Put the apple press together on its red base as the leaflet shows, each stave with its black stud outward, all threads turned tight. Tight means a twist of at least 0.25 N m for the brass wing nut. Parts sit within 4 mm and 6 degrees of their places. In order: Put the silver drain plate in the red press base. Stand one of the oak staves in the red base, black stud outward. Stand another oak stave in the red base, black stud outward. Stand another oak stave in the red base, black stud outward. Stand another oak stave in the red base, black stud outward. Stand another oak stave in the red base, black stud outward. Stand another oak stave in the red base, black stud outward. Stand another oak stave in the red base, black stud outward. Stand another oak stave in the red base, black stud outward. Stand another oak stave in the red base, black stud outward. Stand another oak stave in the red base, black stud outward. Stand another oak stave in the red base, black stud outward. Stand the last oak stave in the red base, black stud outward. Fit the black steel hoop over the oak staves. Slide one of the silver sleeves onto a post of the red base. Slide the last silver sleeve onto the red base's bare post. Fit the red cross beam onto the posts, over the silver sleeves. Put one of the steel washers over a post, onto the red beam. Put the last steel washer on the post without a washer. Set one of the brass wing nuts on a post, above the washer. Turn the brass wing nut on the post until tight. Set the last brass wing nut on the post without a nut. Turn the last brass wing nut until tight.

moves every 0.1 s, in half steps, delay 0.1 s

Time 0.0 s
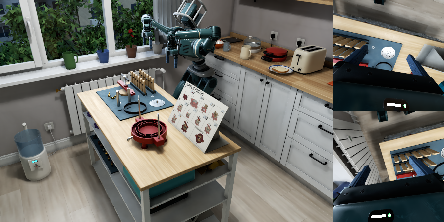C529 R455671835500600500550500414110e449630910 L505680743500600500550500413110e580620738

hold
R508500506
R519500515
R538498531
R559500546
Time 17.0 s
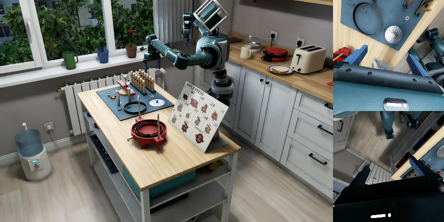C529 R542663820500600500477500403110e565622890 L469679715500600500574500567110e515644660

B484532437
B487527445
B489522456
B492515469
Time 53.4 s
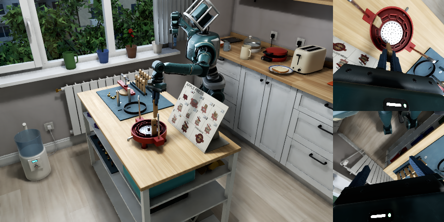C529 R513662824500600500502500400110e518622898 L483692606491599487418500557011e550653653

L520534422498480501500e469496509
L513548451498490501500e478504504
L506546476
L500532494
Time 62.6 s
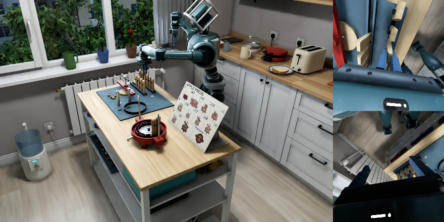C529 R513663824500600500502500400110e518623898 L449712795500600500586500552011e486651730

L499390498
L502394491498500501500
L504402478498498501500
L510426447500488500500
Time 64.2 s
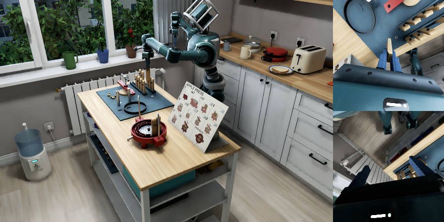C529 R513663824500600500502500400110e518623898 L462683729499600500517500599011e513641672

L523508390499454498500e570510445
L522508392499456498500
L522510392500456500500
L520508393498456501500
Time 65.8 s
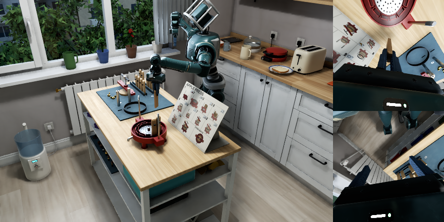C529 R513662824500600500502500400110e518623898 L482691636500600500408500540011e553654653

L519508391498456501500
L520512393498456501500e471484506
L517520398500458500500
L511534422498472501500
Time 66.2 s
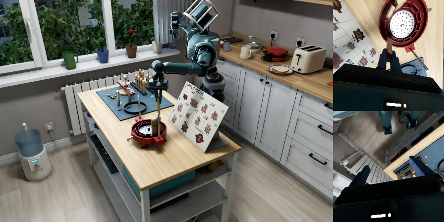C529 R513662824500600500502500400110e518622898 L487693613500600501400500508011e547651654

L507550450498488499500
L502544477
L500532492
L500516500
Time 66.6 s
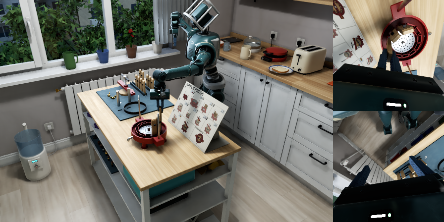C529 R513662824500600500502500400110e518623898 L489702604501600500400501499011e544653655

hold
hold
hold
L500506500
L500514500
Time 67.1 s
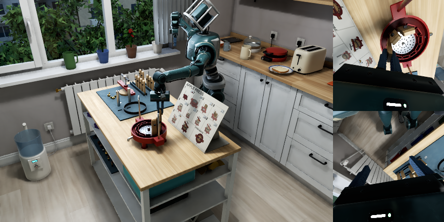C529 R513662824500600500502500400110e518623898 L489703604500600500400500499011e544653655

L500516500
L498516501
L498522501
L500526500
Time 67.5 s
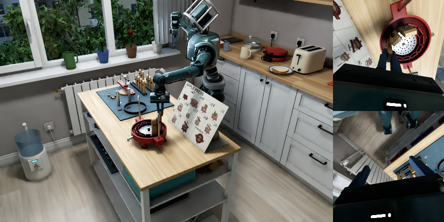C529 R513662824500600500502500400110e518623898 L489707604500600500400500499011e544654655

L502522499
L500516500
hold
hold
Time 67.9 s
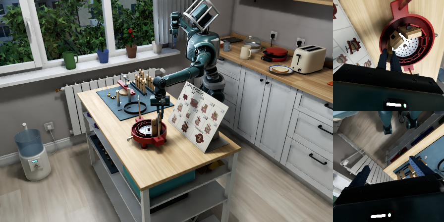C529 R513662824500600500502500400110e518623898 L489711604500600500400500499011e544655655

hold
L500500500500500500514
hold
hold
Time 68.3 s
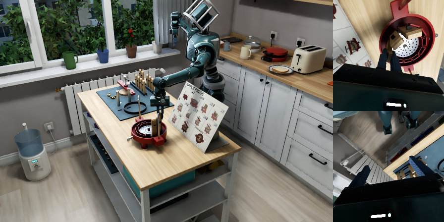C529 R513662824500600500502500400110e518623898 L489711604500600500400500499020e544655655

hold
hold
hold
L500480500
L500460500
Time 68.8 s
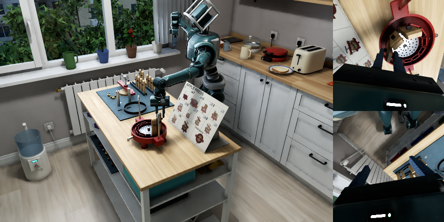C529 R513662824500600500502500400110e518623898 L489710604501600500400501499025e544655655

L500446506
L497444519500504500500
L490462555502518499500
L485484587504534499500
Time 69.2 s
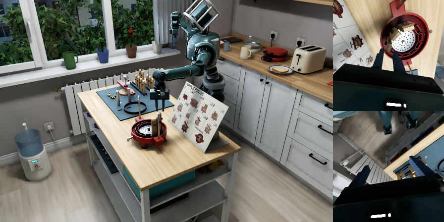C529 R513662824500600500502500400110e518623898 L488699609500600500400500505025e547653654

L482498607506544498500
L482502613508546498500
L482504615508546498500
L482506615508548498500
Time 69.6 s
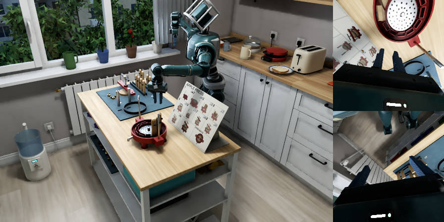C529 R513662824500600500502500400110e518623898 L484699632502600504407501536025e553654653

L482506615507548496500
L480506616507548496500
L480506616507548496500
L482506613507546494500e465490508
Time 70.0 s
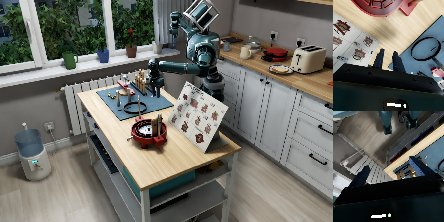C529 R513662824500600500502500400110e518623898 L479700656506600506425501566025e550654653

L482506613507546494500e455488510
L482504613505546495500e454484513
L483504611505548495500
L483504609505548495500
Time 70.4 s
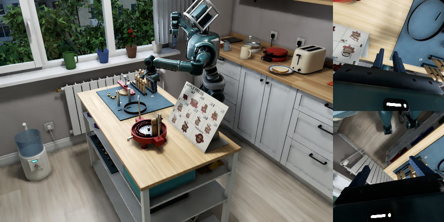C529 R513663824500600500502500400110e518623898 L475701680512599506452501588025e540651656

L481506611504546493500
L481504611502546493500
L483504609502546493500
L483504609503546495500
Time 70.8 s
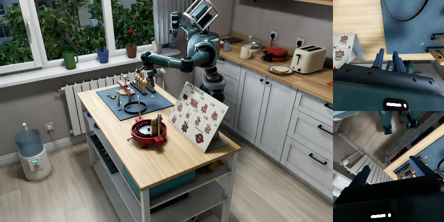C529 R513662824500600500502500400110e518623898 L471702704519598502485501599025e524649663

L481504609502546493500
L481504609500546494500e421488566
L480504607500546494500
L480504607498546494500
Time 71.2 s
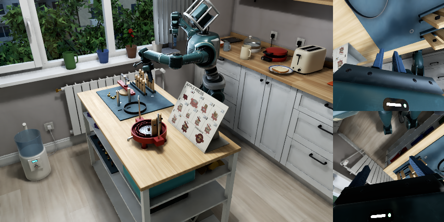C529 R513663824500600500502500400110e518623898 L467703727523597495519500598025e507647677

L480504607498546494500
L480504607499546496500
L480504607499546496500
L478504608498548494500
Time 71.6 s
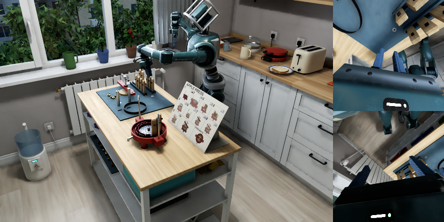C529 R513662824500600500502500400110e518623898 L462703750524596485551500586025e493648698

L478504608496546495500
L478504608497546497500e470488625
L479504603497546497500e483480625
L479508595495542497500e494492620
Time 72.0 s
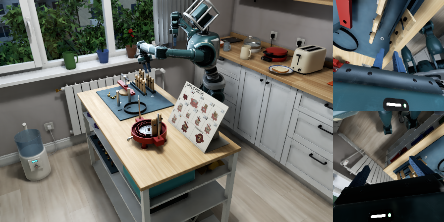C529 R513662824500600500502500400110e518623898 L458704773521594475577500563025e487646724

L483524573498528499500
L490538546500514500500
L495540520
L497532505501502502500
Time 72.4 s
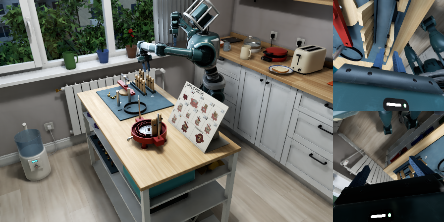C529 R513662824500600500502500400110e518623898 L455711784518594471586499552025e487650738

L499518498
hold
hold
hold
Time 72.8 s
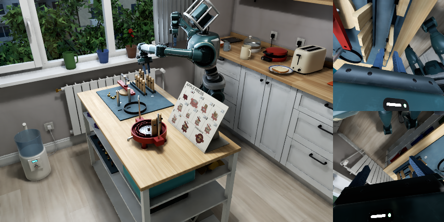C529 R513662824500600500502500400110e518623898 L455713784517594471586500551025e487651738

L498508501
L501520502
L501534502
L501538502
L500534500
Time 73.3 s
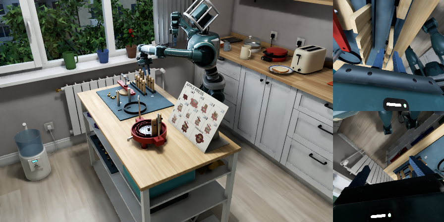C529 R513662824500600500502500400110e518623898 L455718784517594471586500552025e486654739

L500522500
L500512500
hold
hold
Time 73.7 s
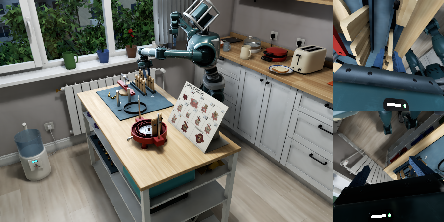C529 R513662824500600500502500400110e518623898 L455722784517594471586500551025e486656739

L500500500500500500475
hold
hold
hold
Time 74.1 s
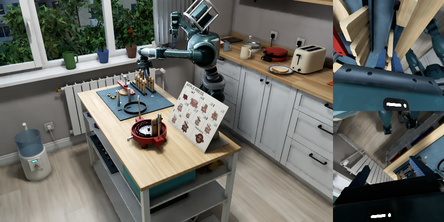C529 R513662824500600500502500400110e518623898 L455722784517594471586500551012e486656739

hold
hold
L500482500
L500460500
L500428500
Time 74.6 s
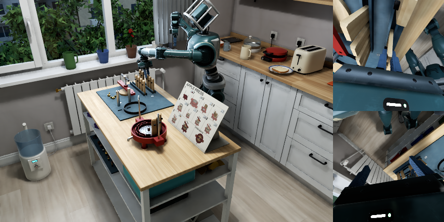C529 R513663824500600500502500400110e518623898 L455720784517594471586500551011e486654739

L499404498
L499392498e508432500
L501392496e514420504
L504394484e519414495
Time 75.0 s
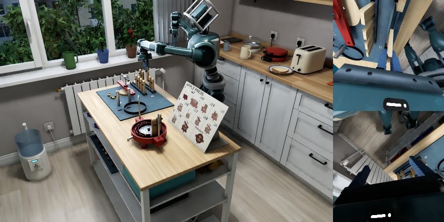C529 R513662824500600500502500400110e518623898 L455700784517594471586500551011e488640738

L507398467e522414481
L511414441498498501500e523426454
L515432419498494499500e527432434
L519454405499474498500e527448418
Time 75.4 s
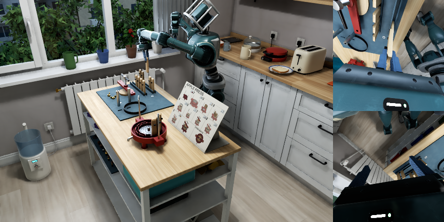C529 R513663824500600500502500400110e518623898 L457679775517594471585501552011e493623729

L522470400500452500500
L523484396500440500500
L522494394499438498500
L523502396499438498500
